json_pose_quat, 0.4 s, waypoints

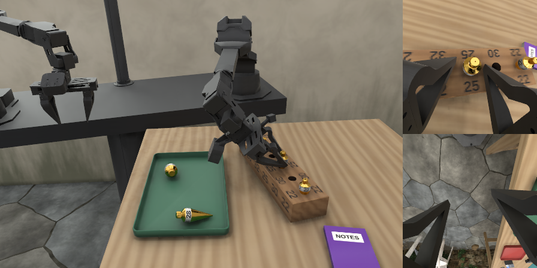R 403 -96 136, 3 -2 -100, 1 100 -2, 66. L 620 384 70, 17 69 -71, 97 -25 -2, 43. Camera 1200 108 458, -88 14 -45, 19 98 -5
{"right": {"position": [0.403, -0.096, 0.136], "rotation": [0.013, 0.003, 1.000, -0.012], "gripper": 0.066}, "left": {"position": [0.620, 0.384, 0.070], "rotation": [0.240, -0.732, -0.564, -0.297], "gripper": 0.043}}

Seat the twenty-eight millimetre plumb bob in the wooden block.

{"right": {"rotation": [0.013, 0.003, 1.000, -0.011]}, "left": {"position": [0.622, 0.360, 0.097], "rotation": [0.236, -0.734, -0.564, -0.297], "gripper": 0.026}}
